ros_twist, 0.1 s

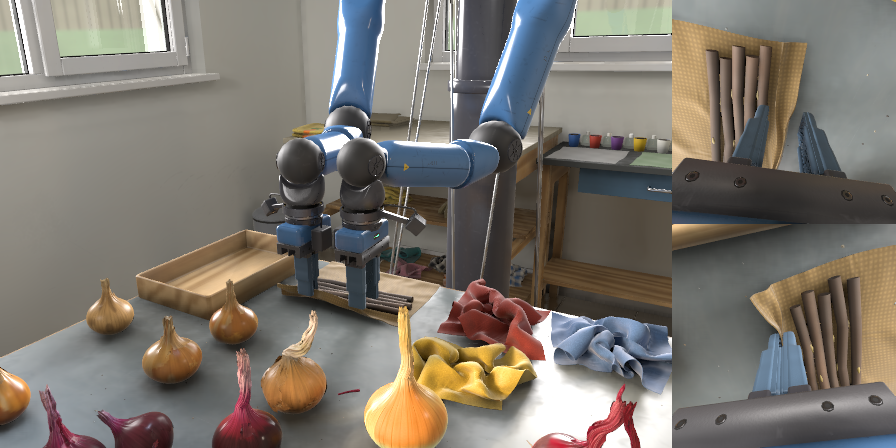R 551 -26 32, 0 0 -100, -100 -6 0, 2. L 540 85 39, 0 0 -100, 99 11 0, 33. Base. Camera 1262 589 452, -75 -58 -31, -60 80 -3

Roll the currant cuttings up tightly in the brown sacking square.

right_twist: {linear: {x: 0.000, y: 0.000, z: 0.000}, angular: {x: 0.00, y: 0.00, z: 0.00}}
right_gripper: {position: 0.003}
left_twist: {linear: {x: 0.004, y: -0.006, z: -0.038}, angular: {x: 0.00, y: 0.00, z: 0.03}}
left_gripper: {position: 0.033}
cmd_vel: {linear: {x: 0.000, y: 0.000}, angular: {z: 0.00}}
